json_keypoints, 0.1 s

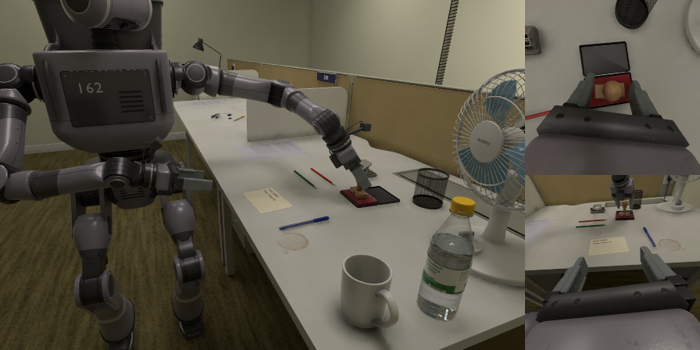R 351 209 103, 0 97 -24, 99 3 11, 94. L 425 671 65, 22 53 -82, 93 -38 0, 62. Camera 1138 94 436, -87 31 -38, 34 94 -1
{"right": {"points": [351.0, 92.2, 132.1, 294.3, 206.8, 96.2, 407.5, 210.3, 109.3]}, "left": {"points": [398.7, 607.7, 163.6, 462.9, 655.3, 65.1, 386.6, 686.5, 65.0]}}

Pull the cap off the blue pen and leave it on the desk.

{"right": {"points": [351.0, 92.1, 132.3, 294.2, 206.7, 96.4, 407.4, 210.1, 109.4]}, "left": {"points": [394.3, 597.3, 179.6, 458.5, 645.0, 81.1, 382.2, 676.2, 81.0]}}
